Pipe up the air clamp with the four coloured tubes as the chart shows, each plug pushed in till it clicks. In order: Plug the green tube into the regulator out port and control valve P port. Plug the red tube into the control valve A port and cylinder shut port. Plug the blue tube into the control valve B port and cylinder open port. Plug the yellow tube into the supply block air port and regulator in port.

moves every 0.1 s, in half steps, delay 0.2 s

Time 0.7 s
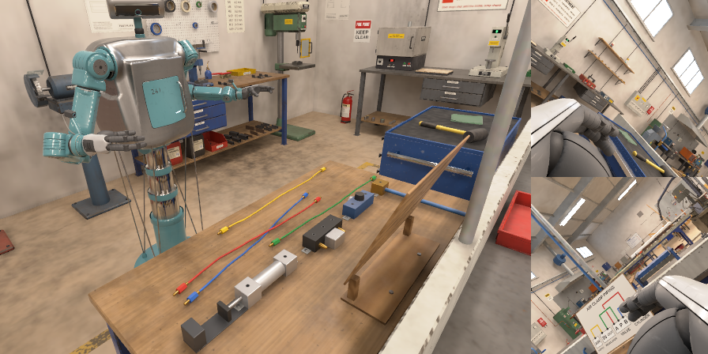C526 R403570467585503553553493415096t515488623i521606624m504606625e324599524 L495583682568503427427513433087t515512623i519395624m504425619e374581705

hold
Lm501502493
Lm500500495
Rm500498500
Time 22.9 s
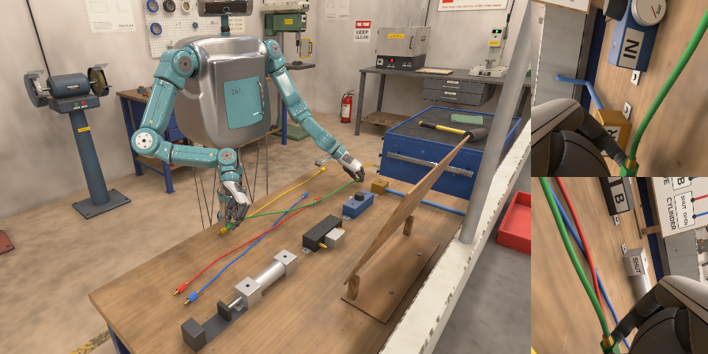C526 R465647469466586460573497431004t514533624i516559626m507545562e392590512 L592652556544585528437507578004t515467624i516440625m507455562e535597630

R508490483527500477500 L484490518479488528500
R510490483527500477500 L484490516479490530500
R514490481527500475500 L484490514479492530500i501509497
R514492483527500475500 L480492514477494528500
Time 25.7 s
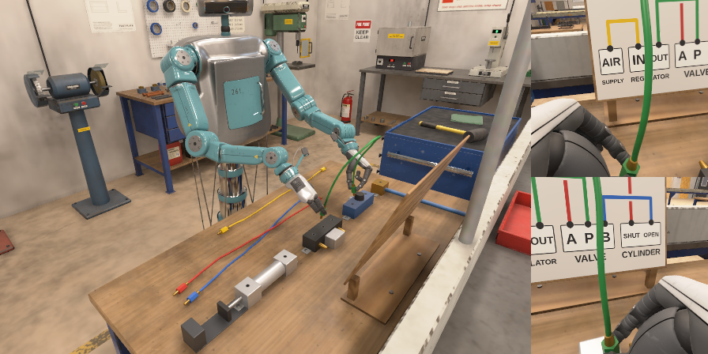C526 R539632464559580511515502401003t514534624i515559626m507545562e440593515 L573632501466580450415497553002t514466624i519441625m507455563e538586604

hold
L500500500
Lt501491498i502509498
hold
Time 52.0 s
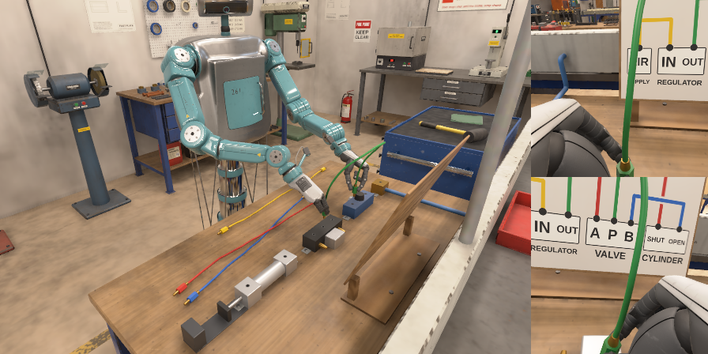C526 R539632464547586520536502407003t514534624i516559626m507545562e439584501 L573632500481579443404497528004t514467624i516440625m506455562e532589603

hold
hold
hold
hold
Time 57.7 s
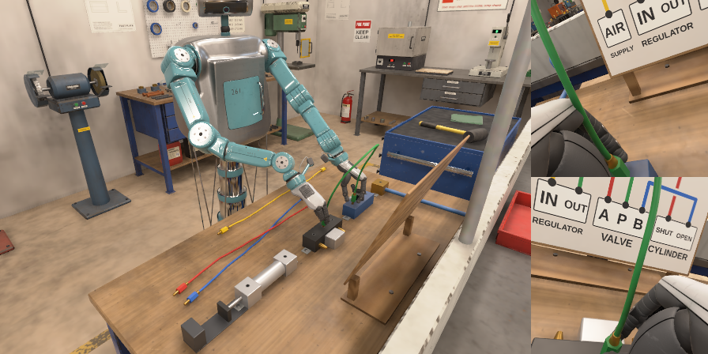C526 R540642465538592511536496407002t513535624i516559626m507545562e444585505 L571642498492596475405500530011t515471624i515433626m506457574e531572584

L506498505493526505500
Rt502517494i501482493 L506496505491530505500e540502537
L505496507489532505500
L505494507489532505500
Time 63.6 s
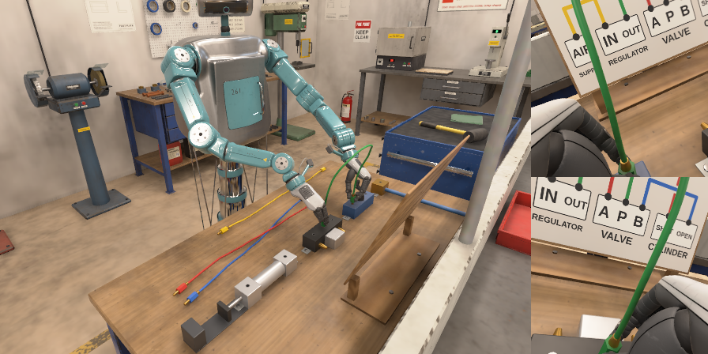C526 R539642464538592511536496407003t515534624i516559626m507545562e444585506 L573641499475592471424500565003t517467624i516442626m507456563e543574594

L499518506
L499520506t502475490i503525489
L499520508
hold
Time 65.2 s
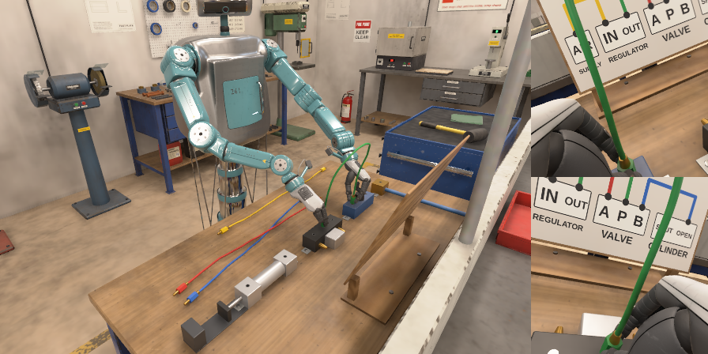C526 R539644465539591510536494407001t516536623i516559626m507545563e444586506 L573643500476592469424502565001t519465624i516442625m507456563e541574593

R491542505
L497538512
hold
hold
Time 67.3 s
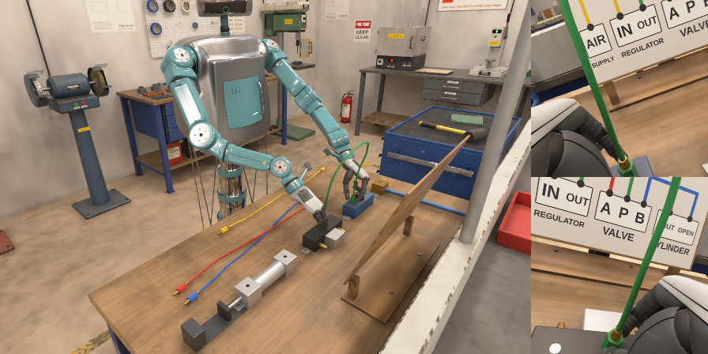C526 R539645465540591509537494407000t517537623i516560626m507545563e444586507 L572642500481593468414500551008t518469624i515435625m507456566e541576595

L501492494500478500500m500500502
L502498496500488500500m500500502
Lm500500502
hold
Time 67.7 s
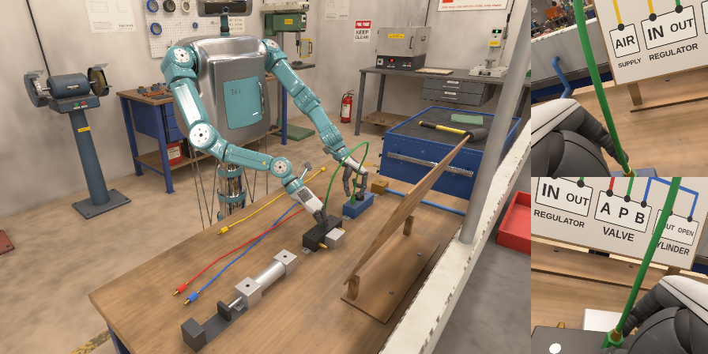C526 R539645465540591509537494407000t517537623i516560626m507545563e444587507 L573638500489593464405500530009t515470625i515435625m507457571e540576594

Lt500496500i500502500m499499502
Lt500494500i500505500
hold
Lt499495500i500505500
Lt500495500i501505500
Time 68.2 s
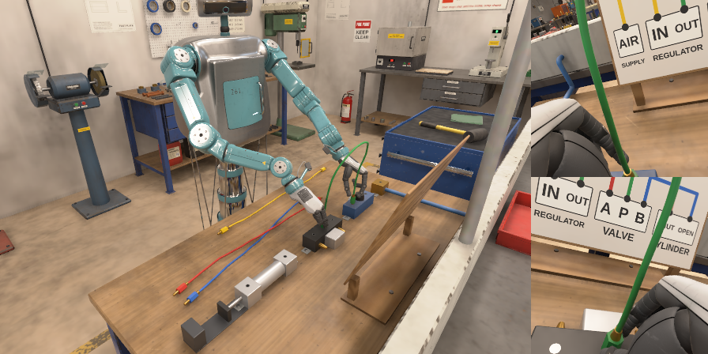C526 R539645465540591509537494407000t517537623i516560626m507545563e444587507 L573638500490593464404500528006t515468625i515437625m506457574e540576594

Lt500495500i501505500
Lt500498500
Lt501490496i501509496m500500499
Lt502481492i503518492m500500497
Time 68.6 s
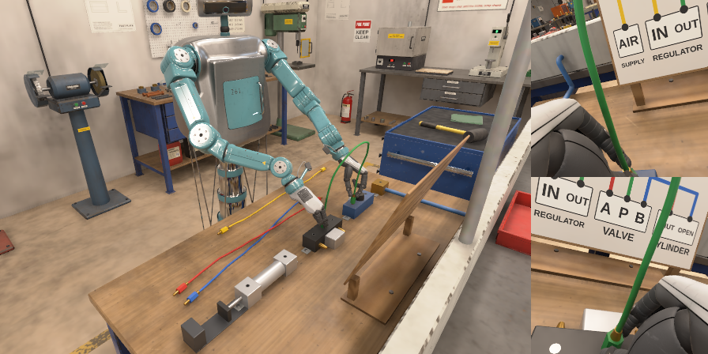C526 R539645465540591509537494407000t517537623i516560626m507545563e444587507 L573638500489593464404500529000t515463625i516442626m506456574e540576594

Lt503471487i505527487
L502502496m500500497
Lm500500497
Li505526488m500500497
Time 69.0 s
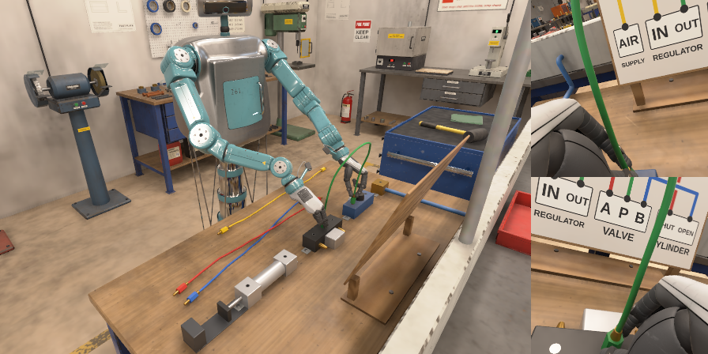C526 R539645465540591509537494407000t517537623i516560626m507545563e444587507 L573638500489593464404500529000t515461624i516443625m506456572e540576594

Lm500500497
hold
Lt503473488m500500497
hold
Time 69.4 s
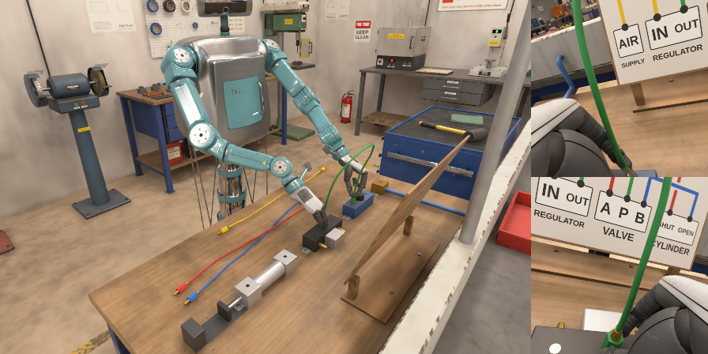C526 R539645465540591509537494407000t517537623i516560626m507545563e444587507 L573638500489593464404500529000t515461624i516444625m506456569e540576594

L504504496
L505506494m500500497
hold
hold
Lm500499498
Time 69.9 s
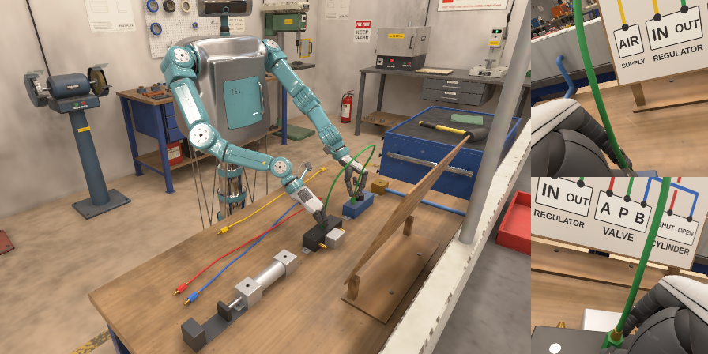C526 R539645465540591509537494407000t517537623i516560626m507545563e444587507 L573638500489593464404500529000t515461624i516444625m506456566e540576593

hold
hold
L502514498
L502522500
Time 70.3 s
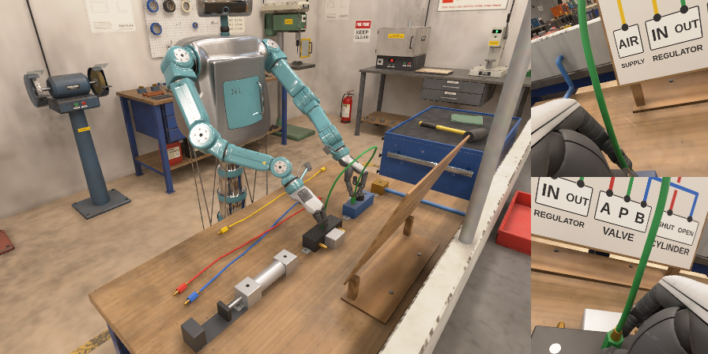C526 R539645465540591509537494407000t517537623i516560626m507545563e444587507 L573638500489593464404500529000t515461624i516444625m506455563e540576593

L500530504
L499538506
L499546506
L499552508
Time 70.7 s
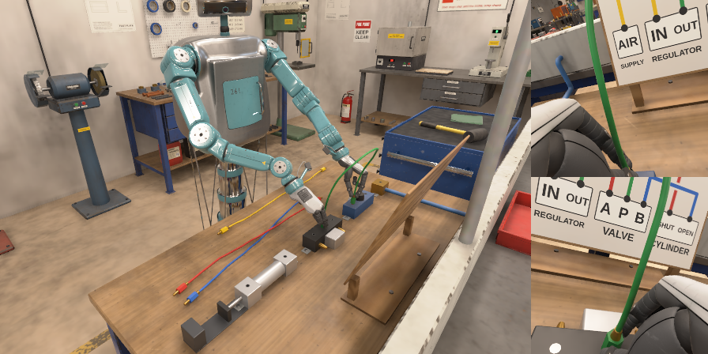C526 R539645465540591509537494407000t517538622i516561626m507545563e445586507 L573638499490592463404501529000t516461624i516444625m506455563e539576593

L499558510
L499560510
L499562510
hold
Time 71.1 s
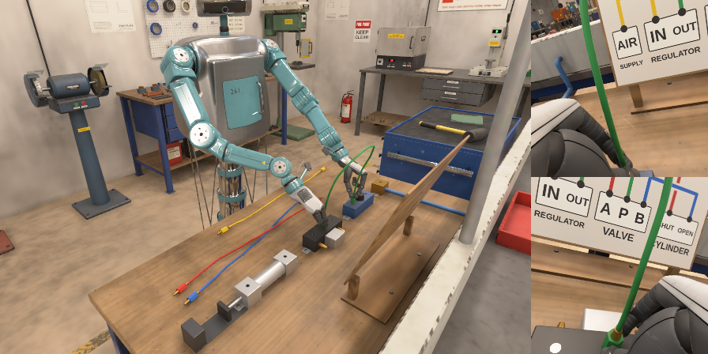C526 R539645465540591509537493407000t517538622i516561626m507545563e445586507 L572639499490592461404502529000t518460624i516446625m506455563e539577593

L497560512
hold
Li504519491
hold
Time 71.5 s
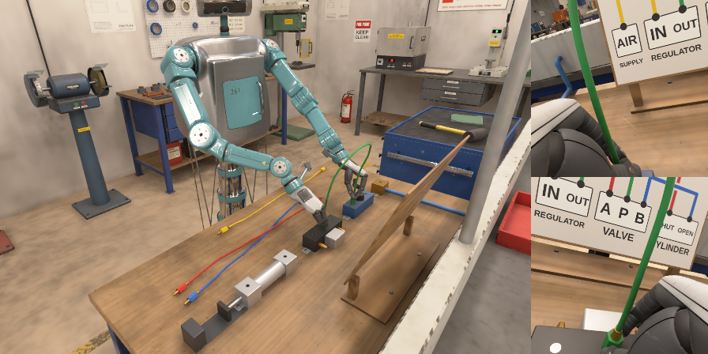C526 R539645465540591509537493407000t517538622i516561626m507545563e445587507 L573640499491592461404503529000t521457623i517450623m506455563e538577592

Lt497477489
hold
hold
hold
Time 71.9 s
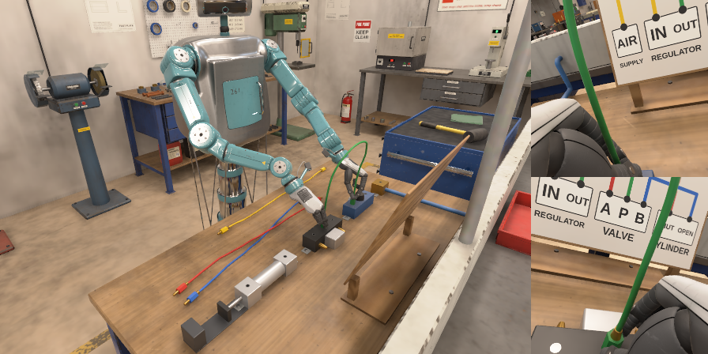C526 R539645465540591509537493407000t517538622i516561626m507545563e445587507 L573640499491592461404503529000t522458624i517450623m506455563e538577592

R496522502 L497532506
R500510500 L502516500
R500504500 L502508498e501486490
R500500500t503528487i507466484 L502504496e501486490
R500498500t501510496i502488496 L502502498t496486494i502510495m500500502
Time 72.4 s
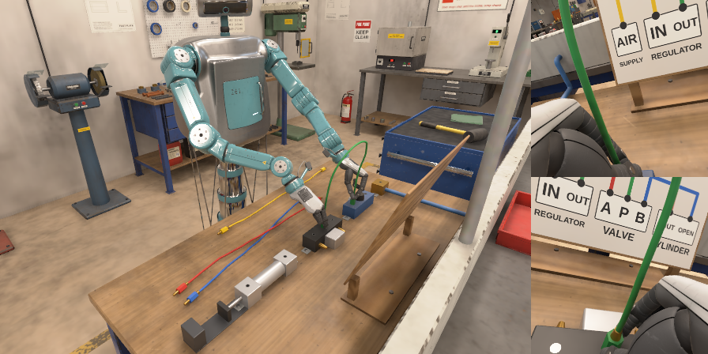C526 R539645465539592510537495407000t517538622i516561626m507545563e444587507 L573640499490592463404501529000t522458624i517451623m506455563e538576592

Rt501500500i500501500 L502500500t494505499i499493500m500502507
R500498502t500499500i500501500 L502498502t493517501i498482502m500501507
R500494502500500502500i500502500 L500496502t493520501i498482502m500501509
R494482499495498506500t500498499i500501499 L497484510506502499500t495520501
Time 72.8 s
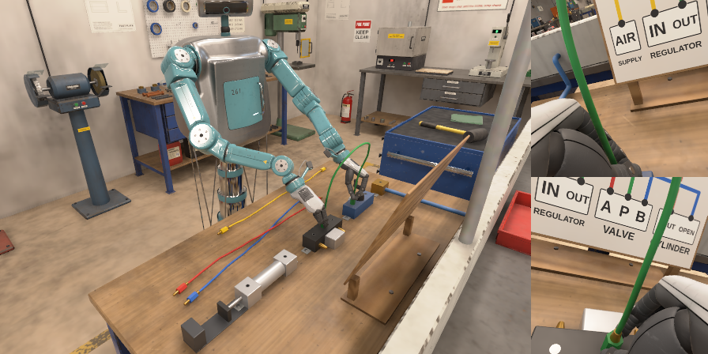C526 R539645465537592510536496407002t517536623i515562626m507545563e444586507 L573640498489593464404500529000t521458623i517448624m506455565e539575591

R488468499491494509500t500494500i500504499m500500502 L494472519511504495500t498511500m500501504
R476460501486490517500t499489501i500507499m500499505 L484460538519506490500t500502500
R465456504481488524500i500507499m500499504 L472456557526508485500t501498500m500500501
R451458503479486528500i500503500m500499507 L463460580532510483500
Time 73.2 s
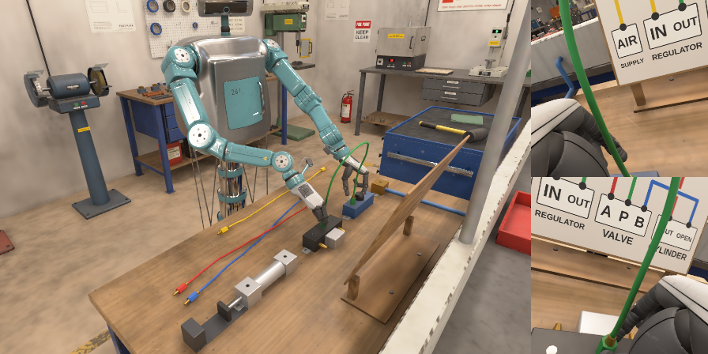C526 R538641465534594508538494408006t516534623i515565626m507545564e443586505 L573637500491594468405501530020t514479624i515431626m506456574e541575594

R441466502476484532500m499500506e461486470 L459470596534510482500t500498500
R432478500476484532500m499500506 L464482609536512482500
R426486496474484531500i500499500m500500502 L472492612536512482500e532502558
R418496493474484531500m500500502 L483504615536510482500e530498556
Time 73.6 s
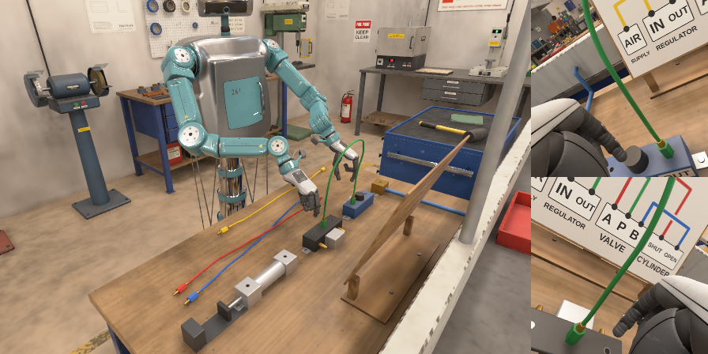C526 R527633465515599496549489413017t515525624i515571625m507543571e435584500 L567628517501599488407506536018t515477624i515430626m506456575e549578605

R413502490476484532500t500499500m500500501 L493512616536510482500
R407510486476484532500 L506520613538510482500
R405518484474484533500 L518528611538512480500
R403528481472484535500 L535538602541512478500
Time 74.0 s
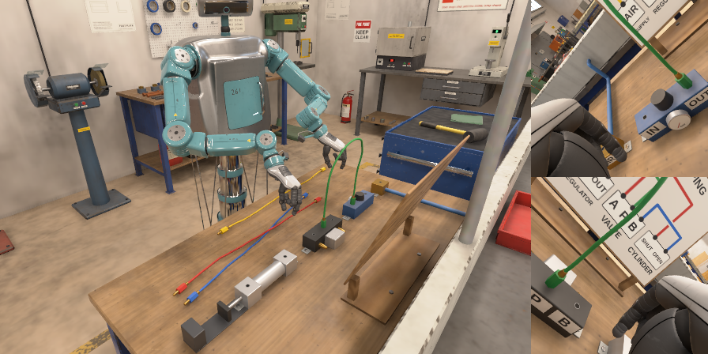C526 R510631464494597478561486422018t515524624i515571625m506543574e424582495 L564628542515598512411508545018t515476624i515430626m506456575e555578618

R405538482472482537500 L546548590543512479500e513492532
R417548483470480537500 L557558563543512479500
R433554487472482537500e479500504 L565562535541512478500
R459550491474484531500 L556556506534510482500
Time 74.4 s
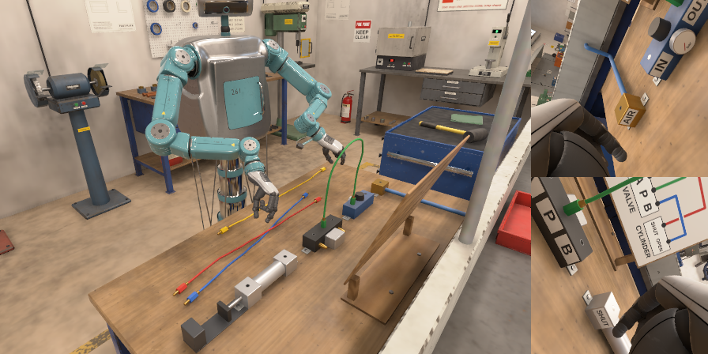C526 R488636459474587457574489433018t515524624i515571625m506543574e411580494 L571635564532587537417507555018t515476624i515430626m506456575e558577628

R479540494481488524500 L544542489526508485500
R492526499491494513500 L524524487513506491500
L509508493504502496500
hold
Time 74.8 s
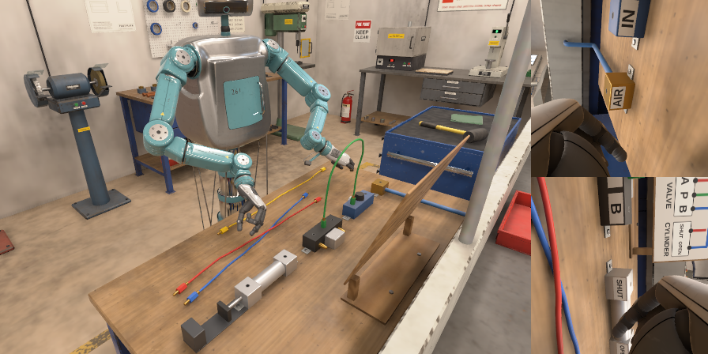C526 R478645456463570439583496444018t515524624i515571625m506543574e409581495 L583646568546570554422504562018t515476624i515430626m506456575e555579621

R502500502500500500500
hold
R500500500
hold
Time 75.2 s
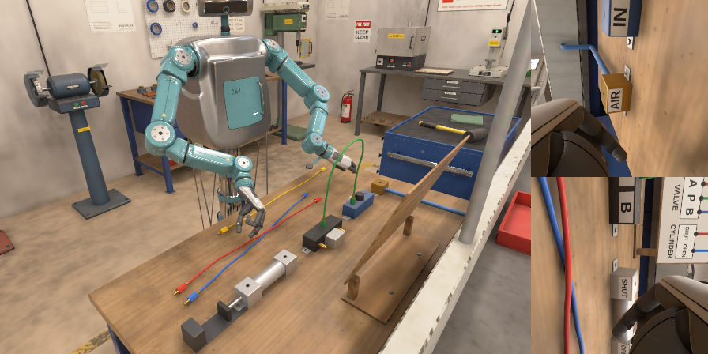C526 R478646457462568438583497445018t515524624i515571625m506543574e410582496 L584647567548568555423504563018t515476624i515430626m506456575e554579620

L498500502
L496500504
hold
hold
hold
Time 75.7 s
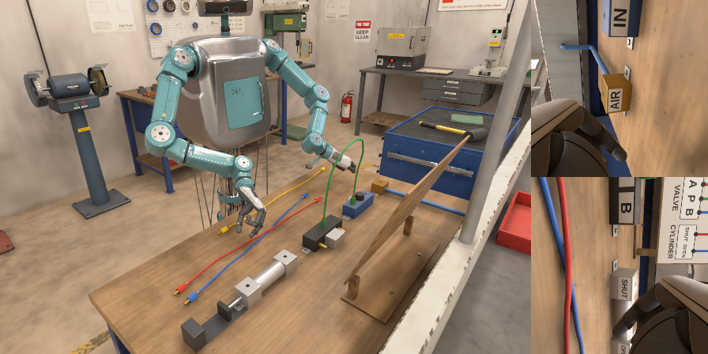C526 R478646457462568438583497445018t515524624i515571625m506543574e409582496 L584647568548568555423504563018t515476624i515430626m506456575e554579620

B500498500
B500490500
B500477500
B500464500
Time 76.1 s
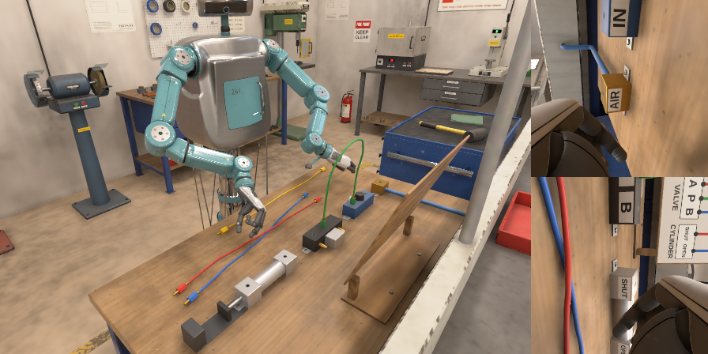C526 R477646456462568438583497445018t515524624i515571625m506543574e409582495 L583647567548568555423504563018t515476624i515430626m506456575e554579620

B500453499
L498498498 B500445499
B500440500
B500438500
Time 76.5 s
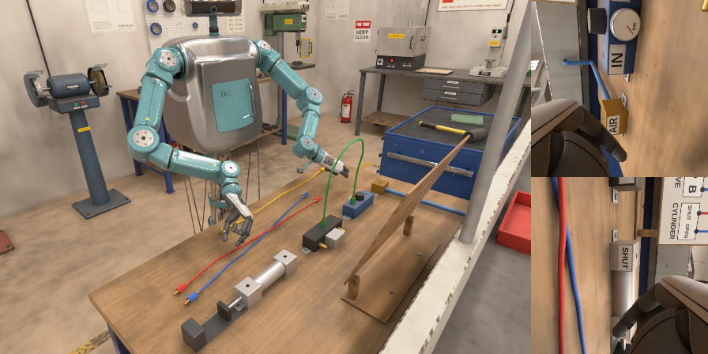C526 R466646444461568438583497445018t515524624i515571625m506543574e400582485 L572647555548568555423504563018t515476624i515430626m506456575e544579610

B500439500
B501444499
B501452499
B500462500
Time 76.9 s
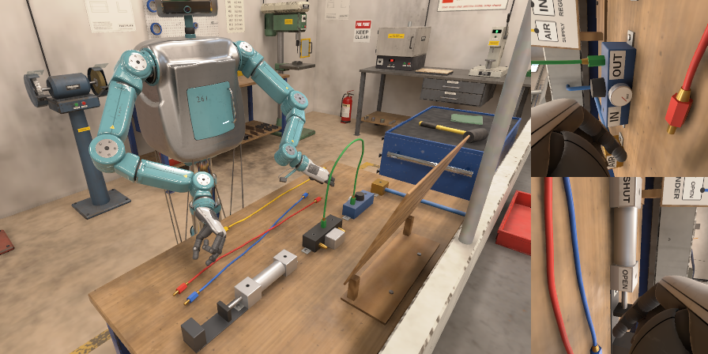C526 R447646424462568438583497445018t515524624i515571625m506543574e381582465 L553646535548568555423504563018t515476624i515430626m506456575e526579590

B500474500
B500487500
hold
hold
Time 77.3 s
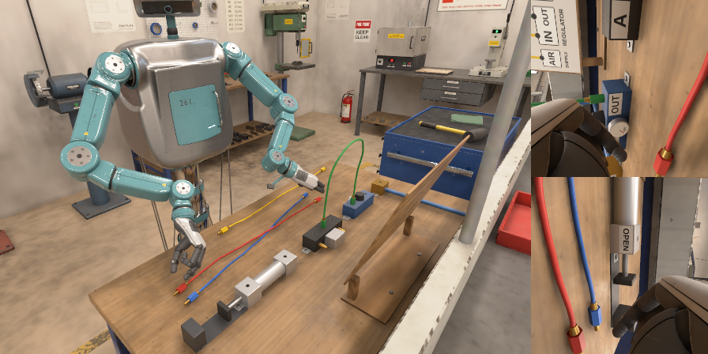C526 R436646412462568438583497445018t515524624i515571625m506543574e369582452 L543646523548568555423504563018t515476624i515430626m506456575e514579577

hold
hold
hold
hold
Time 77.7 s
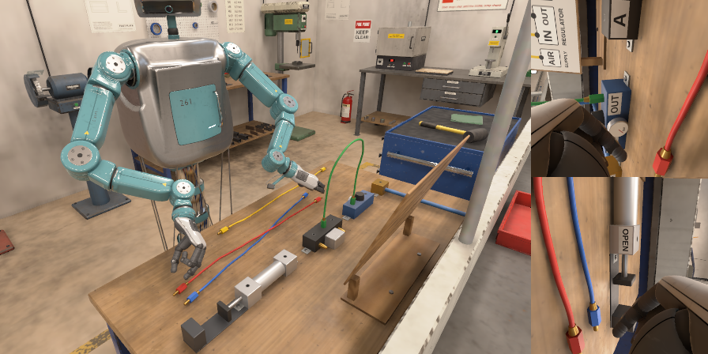C526 R437646413462568438583497445018t515524624i515571625m506543574e369582452 L543647524548568555423504563018t515476624i515430626m506456575e514579576

hold
R500508498t500502500i500497500 L500508500500504500500t500497500i500503499
R500520496t500501500i500498500 L500518498500508500500t500498500i500505499m500500499
R502536496t500507499i500493499m500500498 L500536500500514500500t501493499i501509498m500500498
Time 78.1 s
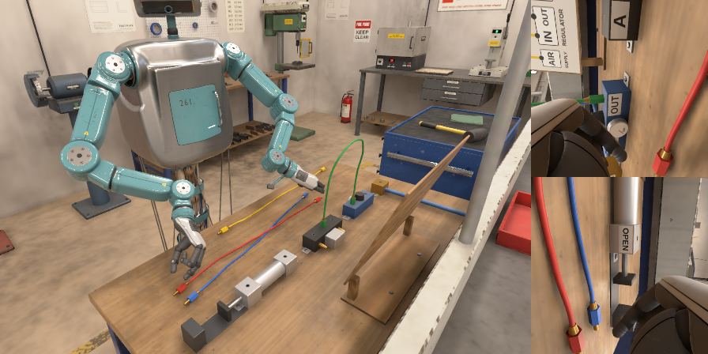C526 R437646413462568438583497445018t515524624i515571625m506543574e369582452 L543647523548568555423504564018t515476624i515430626m506456575e514579576

R504546496t500503500i500497500m500501500 L500546500500518500500t500501500i500499500m500500499
R502542498t500504500i500495499m500500499 L500542500t501494499i501504499
R500530500t500498501i500500501m500500501 L500528500t500501501i500497501m500500501
R498520500t500501500i500497500 L500518500t500496499i500503499
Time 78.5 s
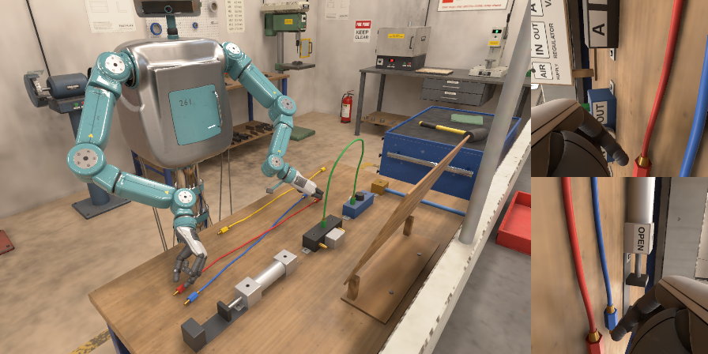C526 R437654412461568438583497445012t515528624i516566625m506544573e371584454 L543654523554568550430503571012t515473624i516435625m506456573e512581577

R500514500t501508498i501491498m500500498 L500512500t500491498i501509498m500500497
Rt500499500i500501500m500500501 L500508500t500501501i499498501m500500501
Lt502503501m500500501
Rt502496501i499506501 Lt502505501i499494501
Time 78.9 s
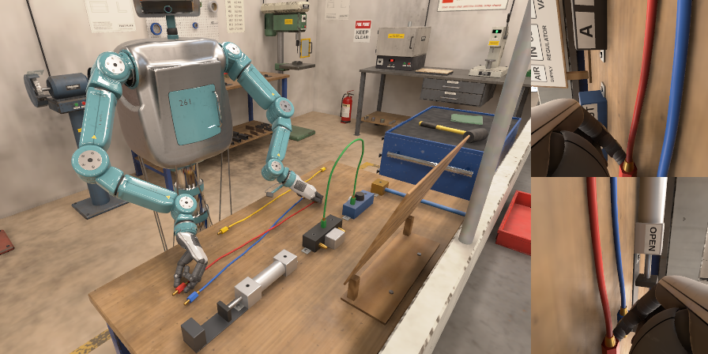C526 R437657412461568438583497445007t514530623i516561625m506543573e373586456 L543657523554568549430504571006t514469623i516439624m506457572e510583576

Rt502499501i500500501 Lt503503501i500500501
Rt502502501i500497500 Lt502502501i500504501
Rt501503501i500495500
Rt501504501i500494500 L500506504500500502500i501507499
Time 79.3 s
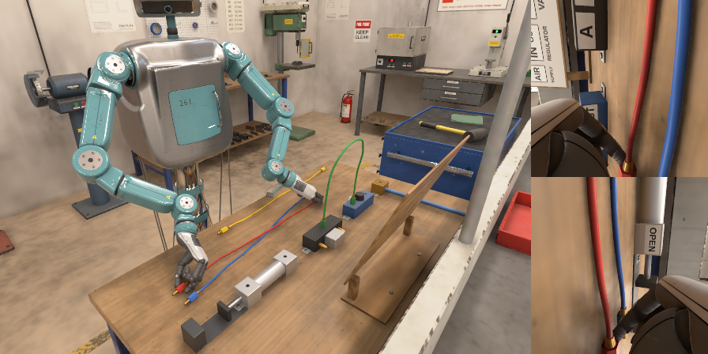C526 R437657412462568438583496445010t514529624i515565626m506543574e373586456 L543657523554568549430504571009t513470624i515436625m506457574e510583576

Rt502505500i501495500 Li501509499
Rt502504500i501494500 Li501510499
Rt502507498i501493498m500500499
Rt503513496i502487495m500500497 Lt502499500i501508499
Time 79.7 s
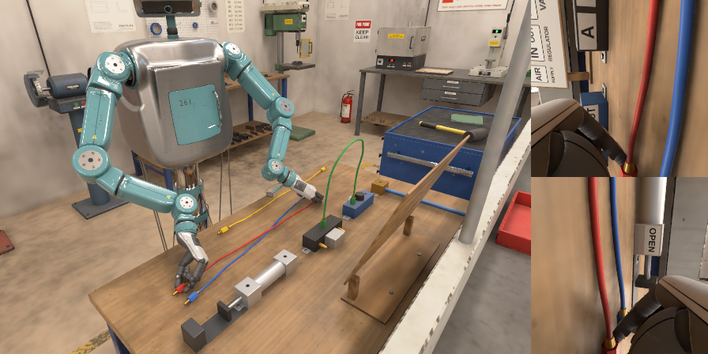C526 R437657412462568438583496445006t513531625i515561626m506543574e373586456 L543657523554568549430504572008t513471624i515439627m506457574e510583576

Rt503519493i503482492 Lt502492498i502511496m500500499
Rt503518494m500500497 Lt503485496i503517493m500500497
Rt503518494i503482494m500500497 Lt503481494i504521491
Ri503483494m500500497 Li504519492m500500497
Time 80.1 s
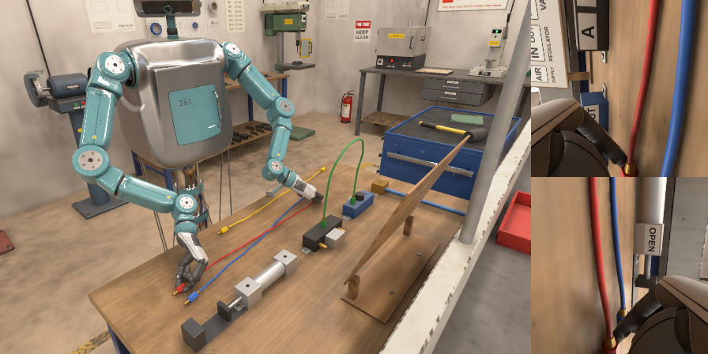C526 R437657412462568438583496445004t513533624i516559625m506544572e373586456 L544657523554568549430504571006t514471624i516442627m506457574e510583576

Rm500500497 Lm500500497
Lm500500497
Rt503518494m500500497 Lm500500497
hold
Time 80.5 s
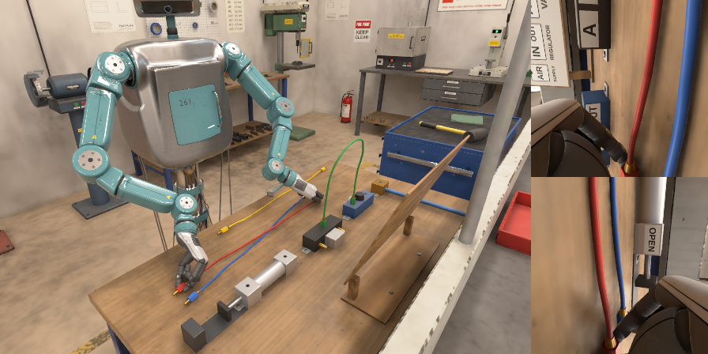C526 R437657412462568438583496445004t514533624i516559625m506544569e373586456 L544657523555568549430505571004t514469624i519444626m506456570e511583576

Lm500500497
Rm500500497 L500500498500500500500
hold
L502502500t503483495m500500497
Rm500501498
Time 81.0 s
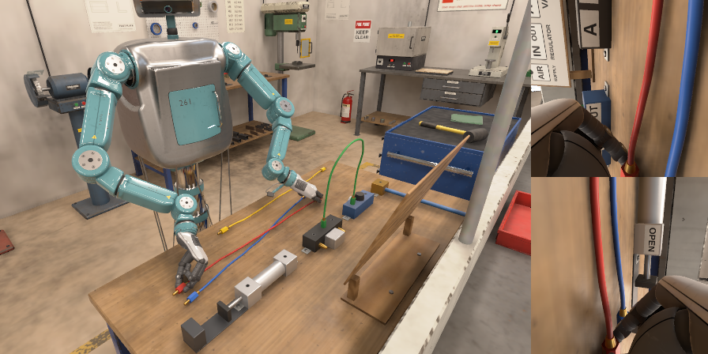C526 R437657412462568438583496445004t514533624i516559625m506544566e373586456 L544656523555568549430505571004t514469624i520444626m506456566e511583576

L500500500500500500500
Lt504482494i499517493m500499499
hold
hold
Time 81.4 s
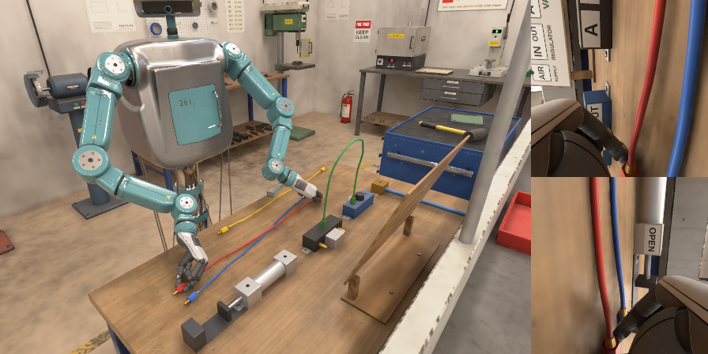C526 R437657412462568438583496445004t514533624i516559625m507545563e373586456 L544656523555568549430506571004t515469624i520444626m506456563e511583576

Lt503483495i502516494
Lt500492498i501508498
Lt499500500i501500500
Lt498501500i500499500
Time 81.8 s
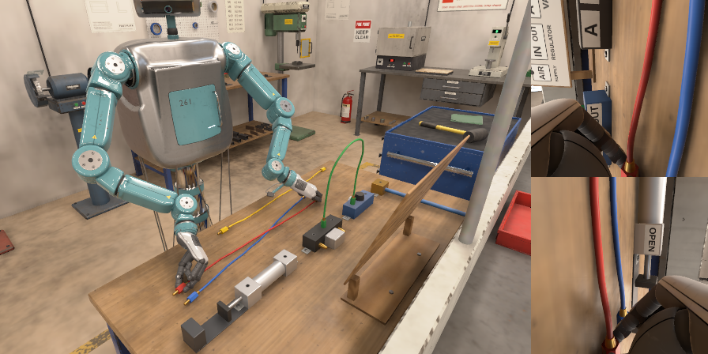C526 R437657412462568438583496445004t514533624i516559625m507545563e373586456 L544656523555568549430506571005t517469624i516444626m506455563e511583576

Lt499502500i501499500
Lt499502500i500498500
Lt500503500i500497500
Lt500505500i499492499m500499503
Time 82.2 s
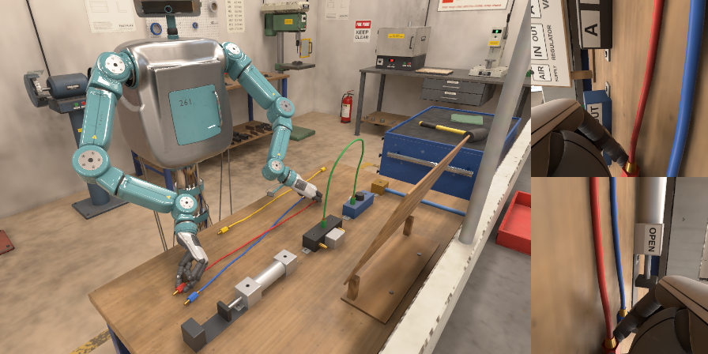C526 R437657412462568438583496445004t514533624i516559625m507545563e373586456 L544656523555568549430506571008t516471624i517442626m506455563e511583576

Lt499502500m500500505
Lt499500500i498495499m500503506
Lt500497500m500501507
L498502500500500502500t500498500i499499500m500499504
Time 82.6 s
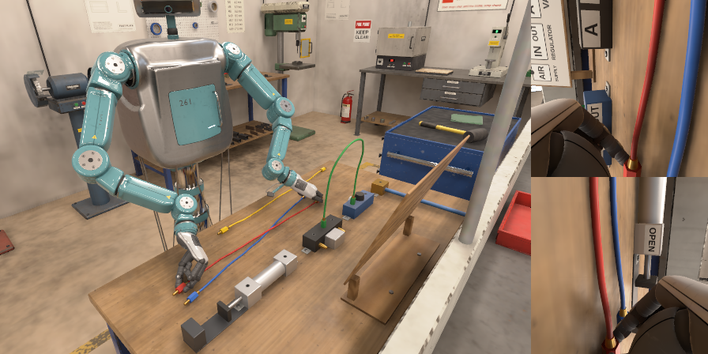C526 R437657412462568438583496445004t514533624i516559625m507545563e373586456 L544656523555568549430506571015t516475624i517436625m506455565e511583576

L494506501502500504500t500498500m500499505
L494506503502502504500t500494500i500504500
hold
L500502500i500505500
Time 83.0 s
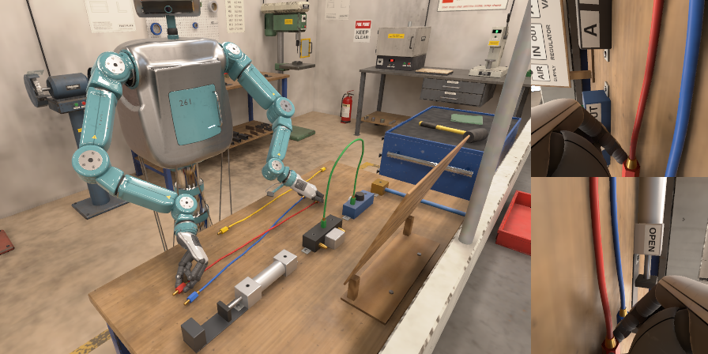C526 R437657412462568438583496445004t514533624i516559625m507545563e373586456 L544657523554568549430504571013t516473624i515434625m507456572e511583577

Lt500495500i500505500
Lt501495500
Lt501495499i500504499
Lt502490497i502509497m500500497
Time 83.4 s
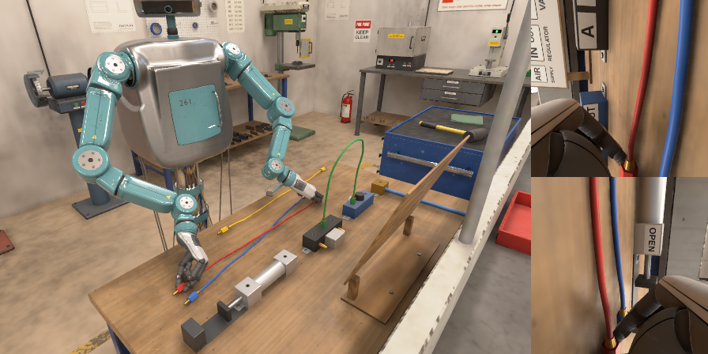C526 R437657412462568438583496445004t514533624i516559625m507545563e373586456 L543657523554569549430504572006t514469625i515438626m507456574e511583577

Lt503484494i503515494
Lt502489496i502510496m500500497
Lt501493498i500506498m500500497
Lm500500497
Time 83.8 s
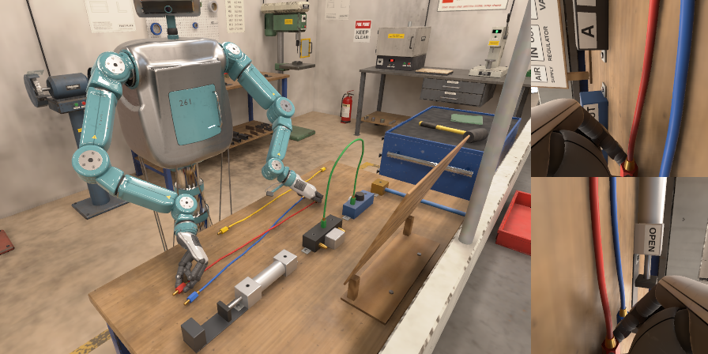C526 R437657412462568438583496445004t514533624i516559625m507545563e373586456 L543657523554569549430504572004t515467624i516439625m507456572e511583577

Lm500500497
Lt502494498
Lt501497499i501503499
Lt500501500i500500499m500500501
Li500499500
Lt500502500i500498500
Lt500502500i500498500m500500501
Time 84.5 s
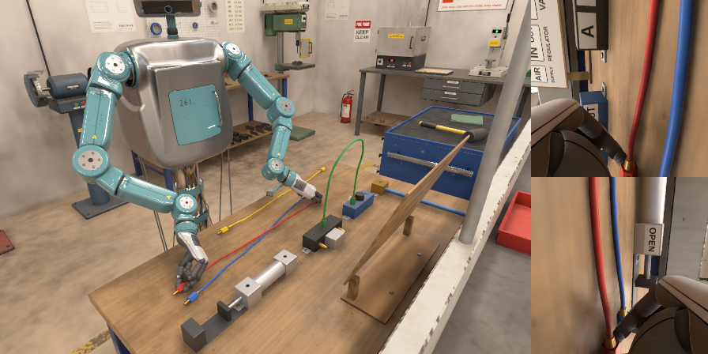C526 R437657412462568438583496445004t514533624i516559625m507545563e373586456 L543657523554569549430504572006t514468624i516438625m507456568e511583577

Lt500504500i500497500
Lt501508500i500493500m500500502
Li499495500
Lm500500502
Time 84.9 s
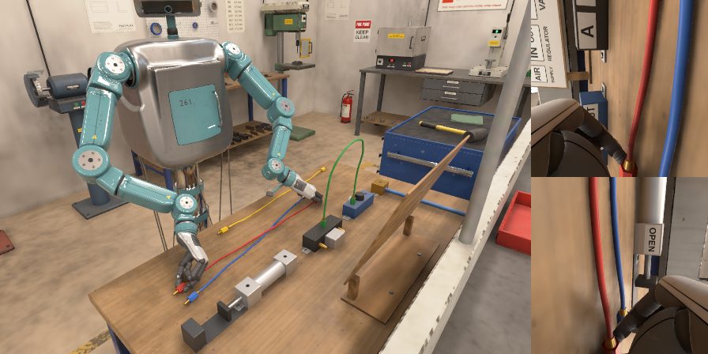C526 R437657412462568438583496445004t514533624i516559625m507545563e373586456 L543657523554569549430504572010t514471624i516435625m507456570e511583577

Lt502503500i500499500m499500502
L500486500m499500502
L500462500
L502448498500498500500m500500502
